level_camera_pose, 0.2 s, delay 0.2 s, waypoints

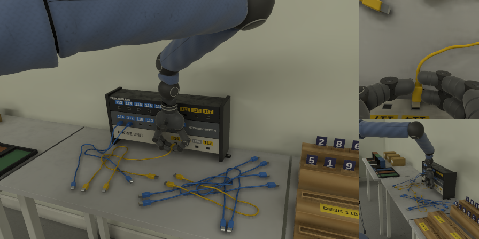R -56 576 1051, -2 99 11, -94 -6 34, 5, tips 0 -18 159, 15 7 160, -15 13 161. Base. Camera 624, -1 39 92, 100 4 0
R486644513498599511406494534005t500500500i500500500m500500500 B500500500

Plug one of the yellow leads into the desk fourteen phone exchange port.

R486644514498599511406494534000t500516490i500487493m500485492 B500501500
